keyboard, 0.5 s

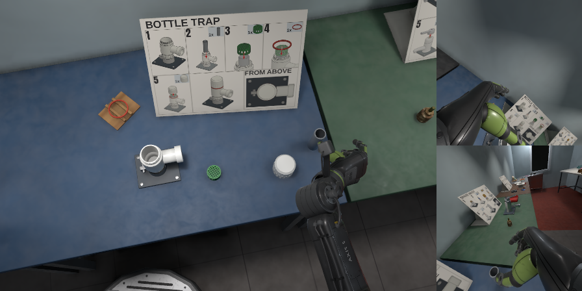R 279 905 322, -5 68 73, 100 1 6, 46, tips 15 5 125, 15 89 126, 6 44 75, -10 40 66, -22 39 59. L -426 673 245, 86 19 47, 50 -24 -83, 96, tips 15 12 123, 21 -106 124, 4 -106 125, -13 -107 122, -28 -104 102. Base. Camera 1096, -1 94 33, 100 1 0

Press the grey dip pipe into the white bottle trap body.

R> d2 f6 w1
